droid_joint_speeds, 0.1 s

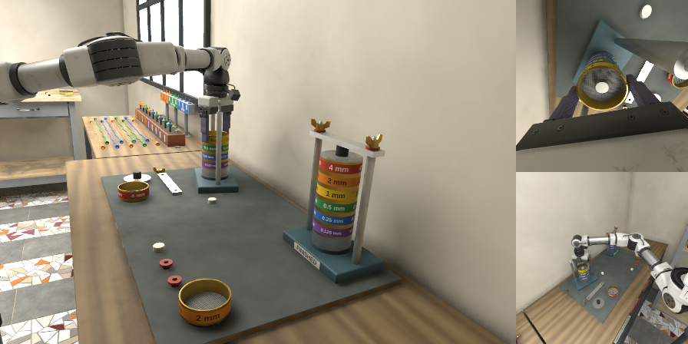R joints 23 103 -92 79 -76 90 -79, 807 176 1024, 0 0 -100, -71 -70 0, 85. Torso joints 674. Base. Camera 698 -916 1264, 21 93 -30, 98 -20 5

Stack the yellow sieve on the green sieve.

[0.00, 0.00, 0.00, 0.00, 0.00, 0.00, 0.00, 0.17, 0.000, 0.000, 0.000, 0.00]
